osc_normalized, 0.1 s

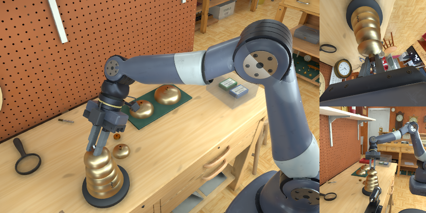R 463 375 195, -17 62 -77, -96 -28 -1, 17. Base. Camera 29 487 715, 58 -46 -67, -63 -77 -2

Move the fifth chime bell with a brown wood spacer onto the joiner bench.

[0.004, -0.001, 0.114, 0.000, 0.000, 0.000, 1.00, 0.000, 0.000, 0.000]
